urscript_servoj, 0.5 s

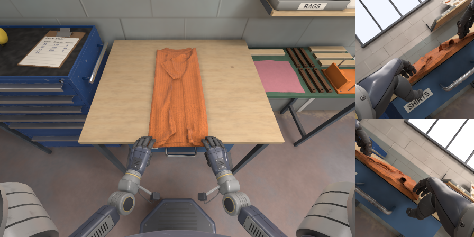R joints -39 -36 7 94 39 30 -29, 372 -120 119, 71 18 -68, 66 17 73, 50, tips 15 15 124, 22 80 125, 5 80 126, -13 80 122, -28 82 109. L joints -40 -35 6 94 42 30 -31, 374 111 118, 71 -19 -68, -66 18 -73, 50, tips 15 -15 124, 21 -80 125, 4 -80 125, -13 -79 121, -28 -81 109. Torso joints 661. Base. Head 0 57. Camera 100 0 776, 54 0 -84, 0 -100 0
servoj([-0.6873, -0.6344, 0.1208, 1.6446, 0.6864, 0.5255, -0.5079]) # right
rq_move(121) # right
set_thumb([0.015, 0.015, 0.124]) # right
set_index([0.022, 0.080, 0.125]) # right
set_middle([0.005, 0.080, 0.126]) # right
set_ring([-0.013, 0.080, 0.122]) # right
set_little([-0.028, 0.082, 0.109]) # right
servoj([-0.7062, -0.6175, 0.1117, 1.6369, 0.7271, 0.5299, -0.5462]) # left
rq_move(122) # left
set_thumb([0.015, -0.015, 0.124]) # left
set_index([0.021, -0.080, 0.125]) # left
set_middle([0.004, -0.080, 0.125]) # left
set_ring([-0.013, -0.079, 0.121]) # left
set_little([-0.028, -0.081, 0.109]) # left
set_torso([0.661])
set_base([0.000, 0.000, 0.0000])
set_head([-0.0012, 0.9985])

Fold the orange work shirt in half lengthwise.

servoj([-0.7687, -0.5853, 0.1301, 1.4935, 0.6126, 0.7598, -0.4073]) # right
rq_move(127) # right
set_index([0.021, 0.078, 0.125]) # right
set_middle([0.005, 0.078, 0.125]) # right
set_ring([-0.013, 0.079, 0.122]) # right
set_little([-0.028, 0.081, 0.109]) # right
servoj([-0.8013, -0.5699, 0.1268, 1.4853, 0.6395, 0.7692, -0.4292]) # left
rq_move(127) # left
set_index([0.020, -0.077, 0.125]) # left
set_middle([0.004, -0.079, 0.125]) # left
set_torso([0.660])
set_base([0.000, 0.000, 0.0001])
set_head([-0.0020, 0.9963])
